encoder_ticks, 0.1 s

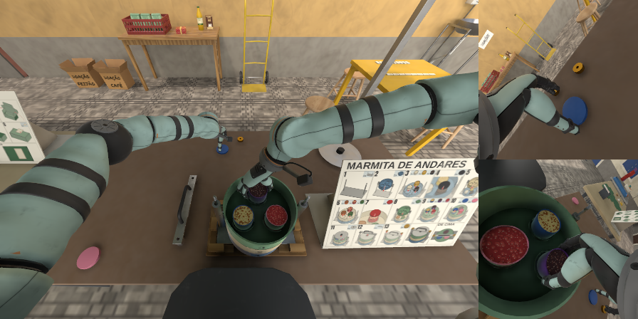R joints 107 55 -100 122 118 -49 -7, 364 -54 162, 3 -21 -98, -16 96 -21, 52, tips 12 8 104, 18 72 106, 4 72 105. L joints 90 29 -100 57 78 -43 69, 675 79 51, 1 0 -100, -98 17 -1, 75, tips 12 5 105, 18 -83 105, 3 -83 106. Torso joints 236. Base. Head 0 43. Camera 146 0 575, 63 0 -78, 0 -100 0
3263,2669,913,3431,3388,1488,1969,52,12,8,104,18,72,106,4,72,105,3069,2378,908,2701,2937,1564,2831,75,12,5,105,18,-83,105,3,-83,106,236,0,0,2048,2048,2537

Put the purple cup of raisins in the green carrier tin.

3289,2681,925,3436,3429,1463,1976,54,12,6,104,18,73,106,4,74,105,3069,2378,908,2702,2937,1564,2832,75,13,5,105,18,-83,105,3,-84,105,236,0,0,2048,2049,2537
